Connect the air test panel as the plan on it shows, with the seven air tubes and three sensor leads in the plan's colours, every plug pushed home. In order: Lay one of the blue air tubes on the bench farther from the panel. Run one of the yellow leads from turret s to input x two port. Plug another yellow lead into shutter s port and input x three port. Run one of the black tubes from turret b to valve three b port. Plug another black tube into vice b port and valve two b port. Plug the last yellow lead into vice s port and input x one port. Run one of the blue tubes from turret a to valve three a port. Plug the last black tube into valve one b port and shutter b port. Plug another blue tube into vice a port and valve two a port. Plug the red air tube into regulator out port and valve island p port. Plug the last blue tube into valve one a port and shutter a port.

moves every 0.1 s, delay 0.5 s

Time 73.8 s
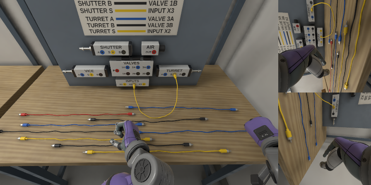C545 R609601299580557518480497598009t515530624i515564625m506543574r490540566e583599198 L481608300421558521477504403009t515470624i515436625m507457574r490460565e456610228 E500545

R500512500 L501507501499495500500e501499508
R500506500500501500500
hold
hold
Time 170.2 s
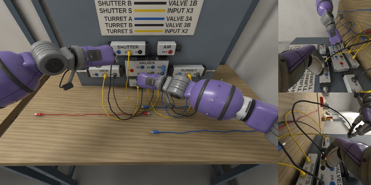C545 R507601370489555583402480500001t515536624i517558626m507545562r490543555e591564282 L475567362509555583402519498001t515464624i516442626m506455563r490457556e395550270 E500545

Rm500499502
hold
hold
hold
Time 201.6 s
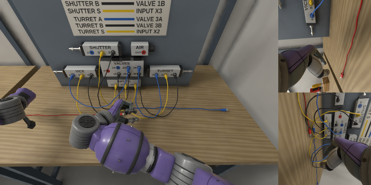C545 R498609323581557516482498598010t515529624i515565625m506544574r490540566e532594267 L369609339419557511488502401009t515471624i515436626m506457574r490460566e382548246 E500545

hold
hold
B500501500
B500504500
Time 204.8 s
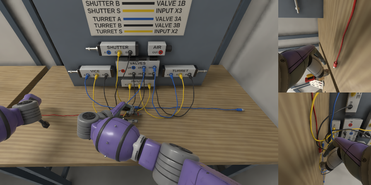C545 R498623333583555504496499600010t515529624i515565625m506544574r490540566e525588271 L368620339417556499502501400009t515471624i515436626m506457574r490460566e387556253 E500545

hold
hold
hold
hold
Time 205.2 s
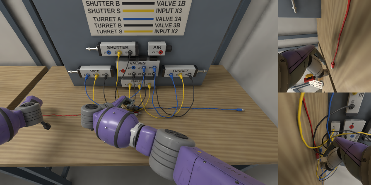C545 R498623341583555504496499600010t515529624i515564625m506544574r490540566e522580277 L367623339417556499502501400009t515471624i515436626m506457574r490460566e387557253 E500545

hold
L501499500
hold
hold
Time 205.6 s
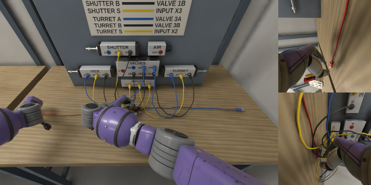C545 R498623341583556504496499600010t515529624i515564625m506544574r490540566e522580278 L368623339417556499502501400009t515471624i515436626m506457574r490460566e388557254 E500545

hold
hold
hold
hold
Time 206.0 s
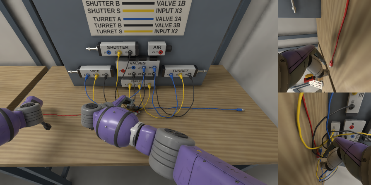C545 R498623341583556504496499600010t515529624i515564625m506544574r490540566e522580278 L368623339417556499502501400009t515471624i515436626m506457574r490460566e388557254 E500545

hold
hold
hold
hold
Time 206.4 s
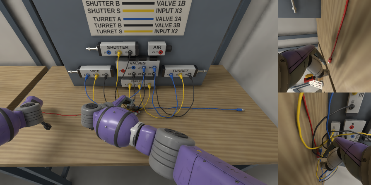C545 R498623341583556504496499600010t515529624i515564625m506544574r490540566e522580278 L368623339417556499502501400009t515471624i515436626m506457574r490460566e388557254 E500545

hold
hold
hold
hold
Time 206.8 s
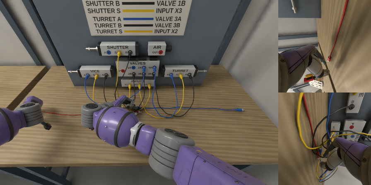C545 R498623341583556504496499600010t515529624i515564625m506544574r490540566e522580278 L368623339417556499502501400009t515471624i515436626m506457574r490460566e388557254 E500545

hold
hold
hold
hold
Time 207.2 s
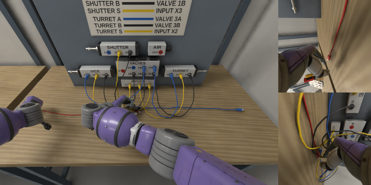C545 R498623341583556504496499600010t515529624i515564625m506544574r490540566e522580278 L368623339417556499502501400009t515471624i515436626m506457574r490460566e388557254 E500545

L500500504500502500500
L500500508500504500500
L500500511500506500500
L501500512500508500500
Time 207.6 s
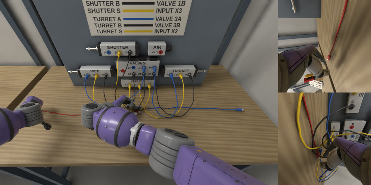C545 R498623341583556504496499600010t515529624i515564625m506544574r490540566e522580278 L368623339417556499502501400009t515471624i515436626m506457574r490460566e388557254 E500545

L500500513500508500500
L500500512500508500500
L500500510501507500500
L500500508501505500500
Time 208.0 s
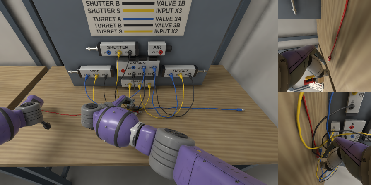C545 R498623341583556504496499600010t515529624i515564625m506544574r490540566e522580278 L368623341417556502498501400009t515471624i515436626m506457574r490460566e388557254 E500545

L500500505
L501500502500501500500
hold
L500500500
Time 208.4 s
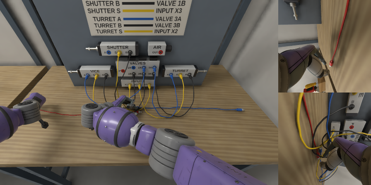C545 R498623341583556504496499600010t515529624i515564625m506544574r490540566e522580278 L368623347418556511486500401009t515471624i515436626m506457574r490460566e388557255 E500545

hold
L499505500500501500500
L499510500500502500500
L499513500500502500500
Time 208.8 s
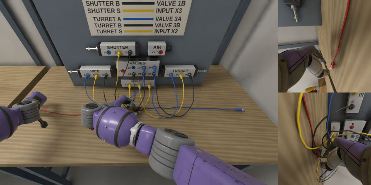C545 R498623341583556504496499600010t515529624i515564625m506544574r490540566e522580278 L368623349418556514483501401009t515471624i515436626m506457574r490460566e388557255 E500545

L500513500
L500510500500501500500
L500507500
L500504500
hold
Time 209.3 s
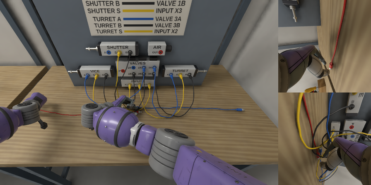C545 R498623341583556504496499600010t515529624i515564625m506544574r490540566e522580278 L368625349418556516482501402009t515471624i515436626m506457574r490460566e389558255 E500545

hold
Lt500495500i500505500
hold
Li501506500
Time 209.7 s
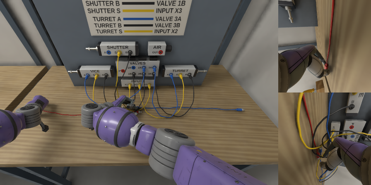C545 R498623341583556504496499600010t515529624i515564625m506544574r490540566e522580278 L368630349419555517480501402009t515471624i515436626m506457574r490460566e390560256 E500545

Lt501496500i501508499
Lt500496500i501508499
Lt501500500i501504499
Lt501494498i502509497m500500499r500500499
Lt502488496i503514495m500500497r500500497
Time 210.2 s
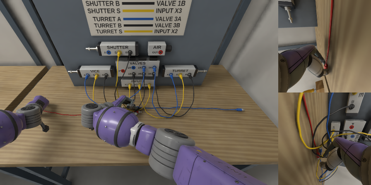C545 R498623341583556504496499600010t515529624i515564625m506544574r490540566e522580278 L368630349419555517480501402005t514468624i515438626m506457574r490460566e390561256 E500545

Lt502485495i503517494
Lm500500497r500500497
Lt501486495m500500497r500500497
Lm500500497
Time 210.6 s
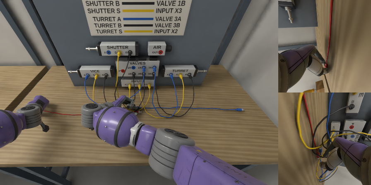C545 R498623341583556504496499600010t515529624i515564625m506544574r490540566e522580278 L368630349419555517480501402002t515466625i515441627m506457574r490460566e390561256 E500545

Lm500500497r500500497
hold
Lt503486496i503517494m500500497r500499497
R499497498 L499499499
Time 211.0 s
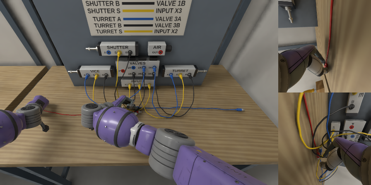C545 R498623341583556504496499600010t515529624i515564625m506544574r490540566e522580278 L368630349419555517480501402000t515465624i516442626m506456571r490460563e390561256 E500545

R499493495 L497494499499499499500m500500497r500499498
R498489491e508498506 L496488499
R497485488e509495509 L495481500500499500500t502490497i501512496m500499498r500499499
R497482485e509497506 L494478498500498500500t502494498i500508497r500498499
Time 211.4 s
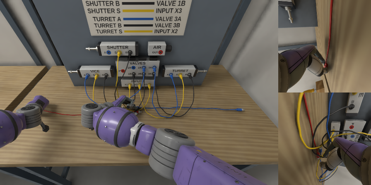C545 R498623341583556504496499600010t515529624i515564625m506544574r490540566e522580278 L368630349419555517480501402000t514464624i516442626m506456568r490460559e390561256 E500545

R496479481499499500500e504512491 L493475495500497500500r500499500
R497480475499496500500e501530471 L492474488500497500500m500500501
R502481469500494499500e503538460 L494475480500497500500t501492498r500500501
R508484467501491499500e513535462 L495478471500497500500
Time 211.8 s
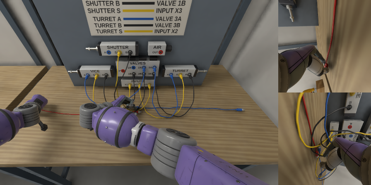C545 R497620339583556504496499600010t515529624i515564625m506544574r490540566e524580279 L367627349419556516481501402000t515465624i517442626m506456564r490459557e389559255 E500545

R514489469500488499500e524528473 L497485465500498500500
R518493476500486499500e535520485 L498491461500498500500t501490497i501510497
R521497484500485498500e539514491 L500495460500497500500t502488496i502511496m500500499
R523499491500485499500e539513487 L500495459500497500500t502487496i502513496r500500499
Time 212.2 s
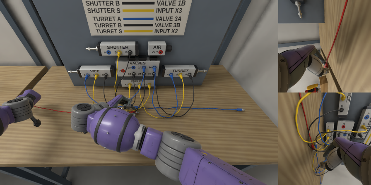C545 R496612331582557506493499600010t515529624i515564625m506544574r490540566e527585275 L364617346418556513484501401002t515466624i516443626m506455563r490457556e385553251 E500545

R523501494500487499500e535513481 L500496458500497500500t502486495i502514495
R522500495500489499500e531510482 L499496458t502485495i502516494
R519500495500490499500 L499496459499498500500m500500499
R516500497500491500500 L499495459499497500500
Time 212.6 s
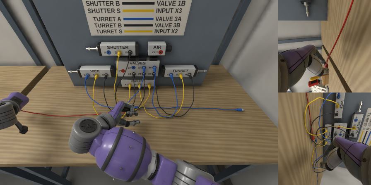C545 R501607319580557520476499597010t515529624i515564625m506544574r490540566e536597264 L363610332418556511487501401002t515466624i516442626m506455564r490457557e380545240 E500545

R513500498500492500500 L500495459500497500500
R510501498500494500500 L500496459500497500500
R508501498500496500500 L500496459
R505500499500497500500 L499496459499498500500e503480477
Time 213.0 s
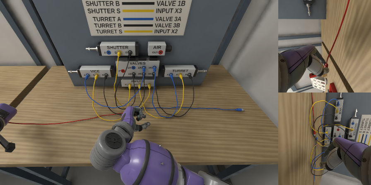C545 R509607317575556534459499591010t515529624i515564625m506544574r490540566e551602257 L363608317418556509491502400001t515465624i516442626m506455563r490457556e377537229 E500545

L499495459500497500500t501487496i502513495
L500495459500497500500t501489497i502512496
L500496459499497500500t502490497i502510497
R500500500 L499496459t501491497i501509497
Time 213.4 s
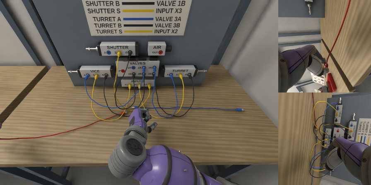C545 R515607316570556544447499585010t515529624i515564625m506544574r490540566e562603254 L363606297417556506494502400001t515465624i516442626m506455563r490457556e377528220 E500545

L500496459500498500500t501493498i501508498
L500496462500498500500m500500501r500500501
L500496465500498500500
L499497469500498500500
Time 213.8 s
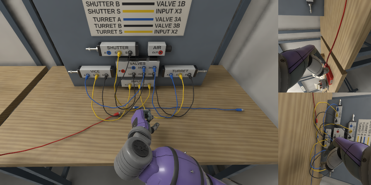C545 R517607316569556546445499583010t515529624i515564625m506544574r490540566e564603254 L363604280417556503497501400001t515465624i516442626m506455563r490457556e379519211 E500545

L500497473500498500500m500500501
L500497476499498500500
L500498480m500500501
L500499484500499500500
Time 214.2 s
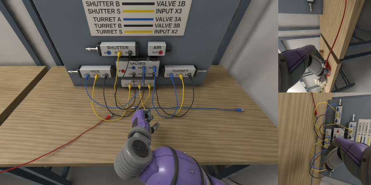C545 R517607316569556546445499583010t515529624i515564625m506544574r490540566e564603254 L363603265417556501500501400002t515465624i516442626m506455563r490457556e382510205 E500545

L499499488
L499499492
hold
L500500499
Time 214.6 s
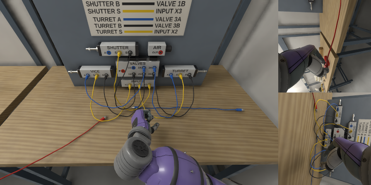C545 R517607316569556546445499583010t515529624i515564625m506544574r490540566e564603254 L363601251417556498503501400002t515465624i516442626m506455564r490457557e385505201 E500545

hold
hold
hold
hold
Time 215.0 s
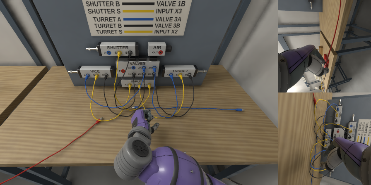C545 R517607316569556546445499583010t515529624i515564625m506544574r490540566e564603254 L363601245417556498504501400002t515465624i516442626m506455564r490457557e386503200 E500545

hold
hold
hold
hold
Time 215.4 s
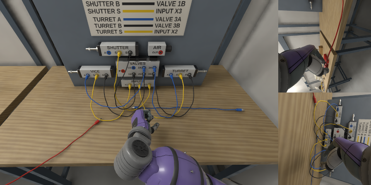C545 R517607316569556546445499583010t515529624i515564625m506544574r490540566e564603254 L363601245417556497504501400002t515465624i516442626m506455564r490457557e386503199 E500545

hold
B500502500
B499508500
B498516500
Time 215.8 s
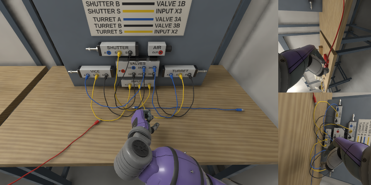C545 R517607316569556546445499583010t515529624i515564625m506544574r490540566e564603254 L363601245417556497504501400002t515465624i516442626m506455564r490457557e386503199 E500545

B498523500
B498528500
B498528500
B498524500
B498516500
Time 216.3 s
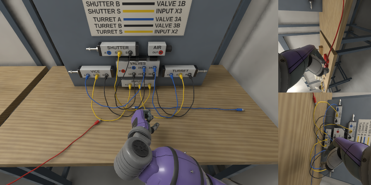C545 R516607316569556546445499583010t515529624i515564625m506544574r490540566e563603254 L363600245417556497504501400002t515465624i516442626m506455564r490457557e385503199 E500545

hold
hold
hold
hold
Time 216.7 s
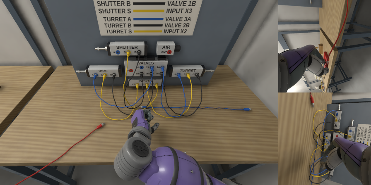C545 R517607316569556546445499583010t515529624i515564625m506544574r490540566e565603254 L363601245417556497504501400002t515465624i516442626m506455564r490457557e386503199 E500545

hold
hold
hold
Lt500493498
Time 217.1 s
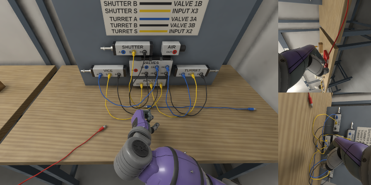C545 R517607316569556546445499583010t515529624i515564625m506544574r490540566e564603254 L363601245417556498504501400002t515465624i516442626m506455564r490457557e386503200 E500545

hold
hold
R493500500500498500500
R486500501500497500500
